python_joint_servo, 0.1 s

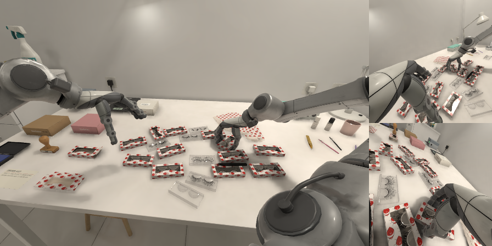R joints 47 125 -84 114 -36 20 141, 424 -533 768, -1 11 -99, 99 11 0, 57, tips 12 13 134, 25 86 136, 6 87 136, -11 87 131. L joints 83 27 -48 81 -78 65 -169, 529 -175 948, -35 -32 -88, -46 88 -14, 104, tips 9 10 133, 25 -113 135, 6 -113 135, -11 -113 131. Torso joints 468. Camera 124 -59 1190, 67 -54 -51, -63 -78 0
right.servo_j([0.824, 2.183, -1.462, 1.989, -0.624, 0.356, 2.454])
right.gripper.move(0.057)
right.move_thumb(0.012, 0.013, 0.134)
right.move_index(0.025, 0.086, 0.136)
right.move_middle(0.006, 0.087, 0.136)
right.move_ring(-0.011, 0.087, 0.131)
left.servo_j([1.444, 0.465, -0.831, 1.410, -1.369, 1.130, -2.943])
left.gripper.move(0.104)
left.move_thumb(0.009, 0.010, 0.133)
left.move_index(0.025, -0.113, 0.135)
left.move_middle(0.006, -0.113, 0.135)
left.move_ring(-0.011, -0.113, 0.131)
torso.move(0.468)

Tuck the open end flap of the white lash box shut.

right.gripper.move(0.066)
right.move_thumb(0.012, 0.010, 0.134)
right.move_index(0.025, 0.092, 0.135)
right.move_middle(0.006, 0.093, 0.136)
right.move_ring(-0.011, 0.092, 0.131)
left.move_index(0.025, -0.112, 0.135)
